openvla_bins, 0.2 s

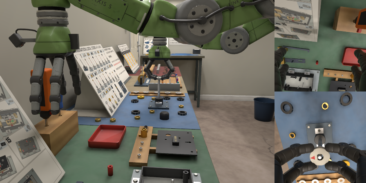R 95 -50 1034, 0 98 22, -98 -4 18, 17, tips 18 -17 130, 18 16 130, -18 16 130, -18 -16 130. L -168 13 513, 1 97 23, 4 -23 97, 126, tips 18 74 147, 18 -74 147, -18 -74 147, -18 74 147. Base. Camera 306, -1 -97 -23

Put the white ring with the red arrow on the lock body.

128 136 131 128 128 128 27 128 128 128 128 128 128 128 128 128 128 128 128 128 128 128 128 128 128 255 128 128 128 128 128 128 128 128 128 128 128 128 128 128 128
